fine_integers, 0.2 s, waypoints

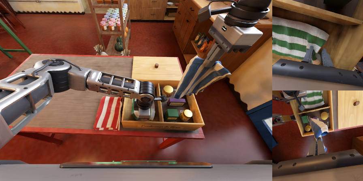R 390 -247 1118, 0 0 -100, 100 0 0, 3. L 320 -35 835, 0 0 -100, -100 3 0, 30. Base. Head 0 54. Camera 113 0 1340, 58 0 -81, 0 -100 0
38972,-24731,111759,-22164,-22256,-43,286,31989,-3526,83542,-21812,22578,-31,3001,0,0,0,4,9482

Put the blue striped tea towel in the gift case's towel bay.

38980,-24650,111704,-22098,-22272,-35,162,30847,-3350,83535,-21975,22393,-48,3000,0,-2,-1,7,9464
